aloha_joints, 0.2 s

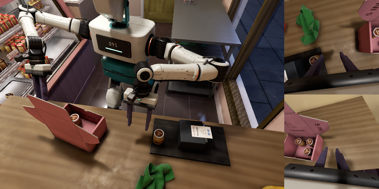R joints 128 61 -120 122 -93 58 65, 500 -213 145, 50 21 -84, 1 -97 -24, 32. L joints 110 63 -94 121 -89 91 64, 436 275 131, 25 3 -97, 12 -99 0, 68. Torso joints 285. Base. Camera 812 452 767, -63 -27 -73, -40 91 1
[1.914, 1.104, -1.648, 2.107, -1.547, 1.580, 1.122, 0.53, 2.239, 1.064, -2.091, 2.130, -1.617, 1.007, 1.135, 0.25, 0.285, 0.000, 0.000, 0.000]

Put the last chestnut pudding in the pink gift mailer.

[1.942, 1.271, -1.673, 2.158, -1.548, 1.602, 1.039, 0.53, 2.239, 1.064, -2.091, 2.130, -1.618, 1.008, 1.137, 0.25, 0.286, 0.000, 0.000, 0.000]
